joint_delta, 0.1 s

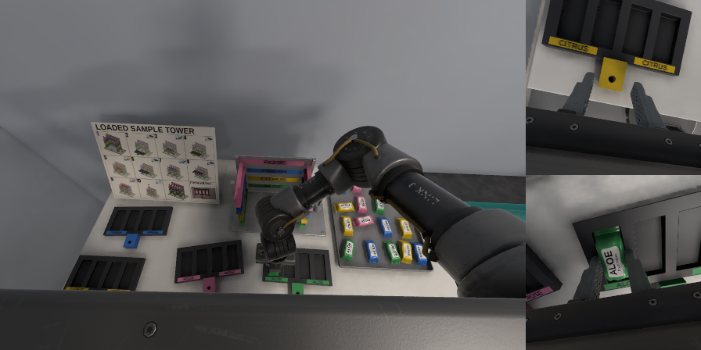R joints 68 -5 -126 104 -62 -29 21, 283 -33 28, 0 0 -100, -5 -100 0, 31. L joints 12 82 -121 113 54 -21 68, 144 512 53, 50 -1 -86, -2 -100 0, 50. Torso joints 937. Base. Head 1 56. Camera 121 1 771, 56 1 -83, 2 -100 0

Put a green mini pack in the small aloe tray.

R500502500501501500499515
